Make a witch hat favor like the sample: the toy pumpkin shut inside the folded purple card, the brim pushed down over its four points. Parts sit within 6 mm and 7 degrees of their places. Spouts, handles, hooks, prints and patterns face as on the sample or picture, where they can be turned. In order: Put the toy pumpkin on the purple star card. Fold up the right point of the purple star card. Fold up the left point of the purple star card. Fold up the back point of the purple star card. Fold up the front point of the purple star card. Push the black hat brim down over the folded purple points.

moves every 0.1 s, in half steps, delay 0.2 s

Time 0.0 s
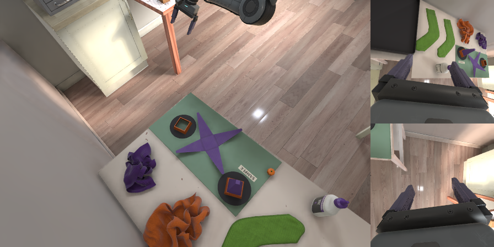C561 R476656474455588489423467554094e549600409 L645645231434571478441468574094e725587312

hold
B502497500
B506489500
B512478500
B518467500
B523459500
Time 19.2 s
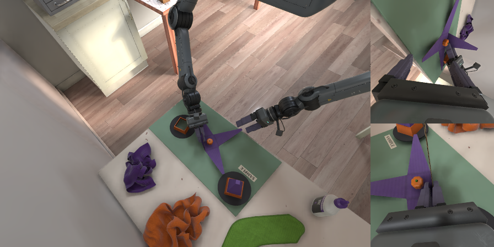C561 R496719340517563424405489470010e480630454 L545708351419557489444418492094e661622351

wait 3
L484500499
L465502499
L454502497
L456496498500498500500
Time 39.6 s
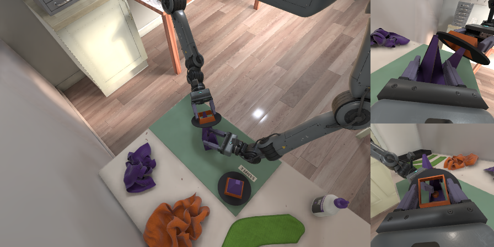C561 R503689356520517404402500480071e472622474 L502704340412510546546501589059e609630323

R508486458516500503500
R504506476528500505500
R501516490534500507500
R504518495534500507500
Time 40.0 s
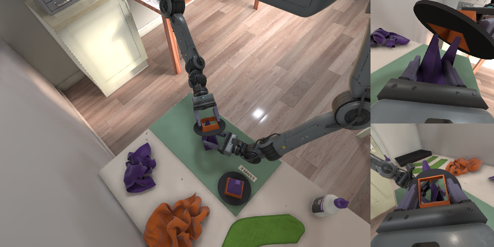C561 R506683344520523405402500480071e470622468 L502704340412510546546501589059e609630323

R502520494536500506500
R502518494536500506500
R502514494532500506500
R501514496527500507500
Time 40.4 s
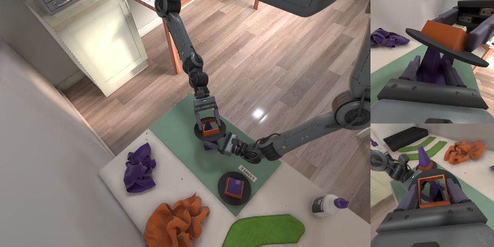C561 R506687342518548414402500480071e466619464 L502704340412510546546501589059e609630323

R501508496516500503500
hold
hold
R502500501500500500500 L500500500500500500500
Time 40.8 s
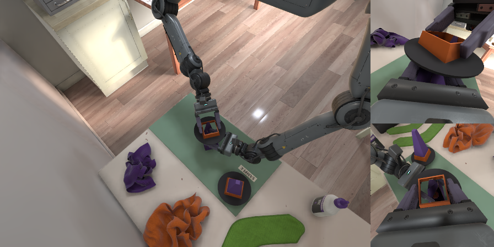C561 R506689340515564425402500480071e464618458 L502704340412510546546500589059e609630323

hold
R500500500
hold
L500500500500500500531
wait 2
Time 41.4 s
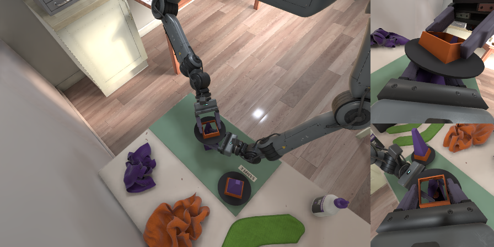C561 R506689341515564425402500480071e464618458 L502704340412510546546501589059e609630323

hold
hold
L501502509
L503504509
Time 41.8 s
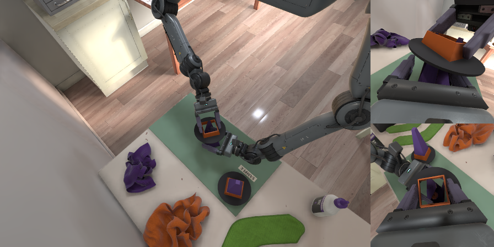C561 R506690341515565425402500480071e464618458 L502703339412509546546501589089e609630322

L514506503501502498500
L532508494499502497500
L555508481496500494500
R503502499 L568502466493498489500
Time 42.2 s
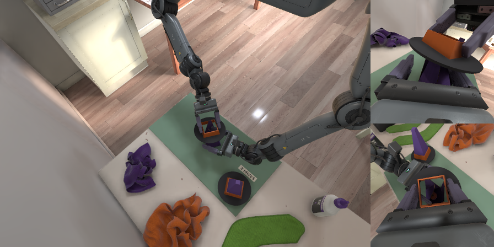C561 R506689341515565425402500480071e464618458 L504704339412510546546500589090e610629322

R504516495 L575492460492498485500
R504536489 L574482462490496480500
R505550485 L566470467488496479500
R505556485500502500500 L558460473490496480500
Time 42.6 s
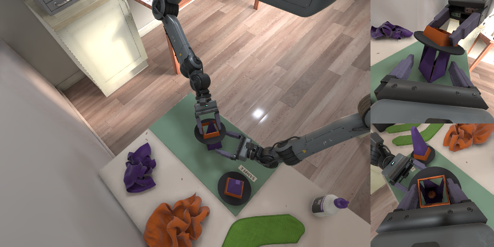C561 R506692340515564425402500480071e464619457 L519703332412521544545500589090e622624317

R501556490 L542464480492496485500
R500556494502500501500 L530474485495498490500
R499552497 L515486494498500493500
R501546498 L505494497
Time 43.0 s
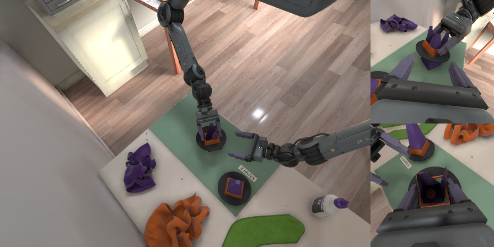C561 R507704337515564425402500481071e470623452 L530696327415536539542501591090e639612309

R500538500
R499528502
R497522501
R497520501
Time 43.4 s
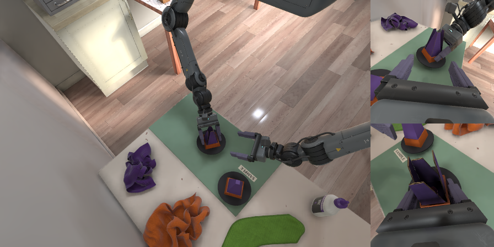C561 R508714336515565425402500480071e474626448 L532694326416538539542500591090e641609307

R500514500
R501510503
L500500500
hold
R502500501500500500500
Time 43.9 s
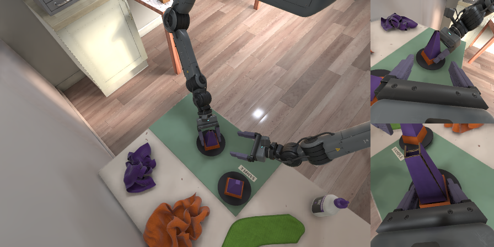C561 R507716336515564425402500480071e476627447 L531695326416538539542500591090e641609308

hold
hold
hold
R500500500500500500521
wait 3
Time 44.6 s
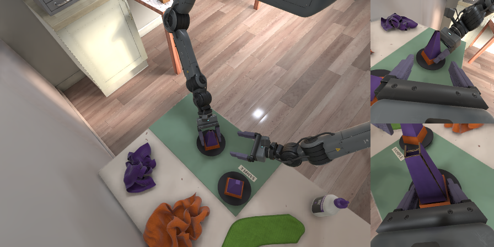C561 R507716336515564425402500480071e476627447 L531694326416538539542500591090e641609308

hold
R497496508502500501500
R496486520
R493472534
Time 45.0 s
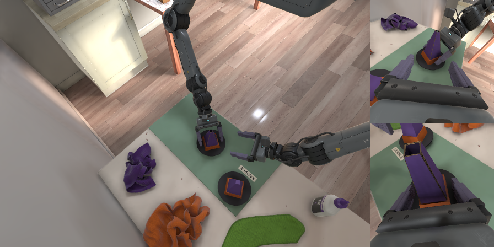C561 R507716336515564425402500480092e476627447 L531694326416538539542500591090e641609308

R491458546
R490450556
R487448563
R488452568
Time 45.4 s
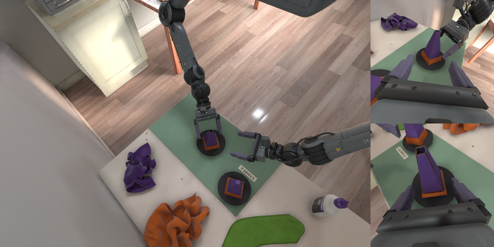C561 R506708345515565425402500481092e471624455 L532695326416538539542500591090e641609308

R488454566
R490460554
R491472539
R495484521
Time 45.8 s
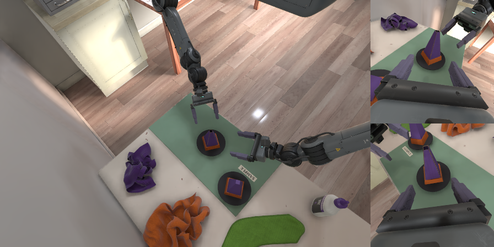C561 R503699358515565425402500481092e464616470 L531695326416538539542500591090e641609308

R499494508
hold
hold
hold
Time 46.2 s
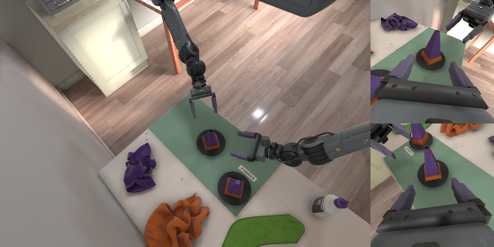C561 R502694364515565425402500480092e462612475 L531695326416538539542500591090e641609308

hold
hold
hold
hold
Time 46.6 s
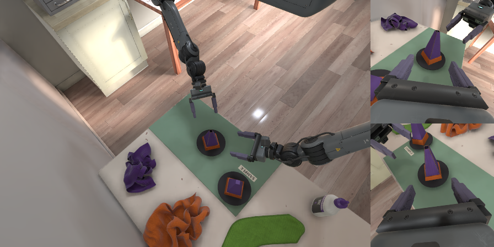C561 R502694364515565425402500480092e462612475 L531695326416538539542500591090e641609308

hold
hold
hold
hold
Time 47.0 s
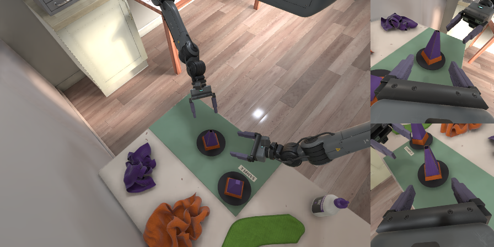C561 R502694364515565425402500480092e462612475 L531695326416538539542500591090e641609308

done
